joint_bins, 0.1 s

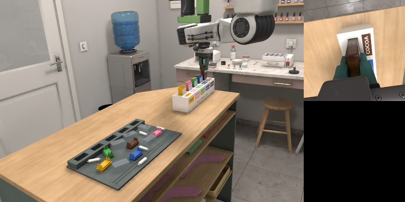R joints 5 82 85 53 -80 -89 13, 842 -366 160, 0 0 -100, -95 -32 0, 23. Torso joints 527. Base. Camera -157 830 531, 74 -58 -35, -63 -77 -6

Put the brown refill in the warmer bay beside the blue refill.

128 125 129 127 130 131 129 0 128 128 128 128
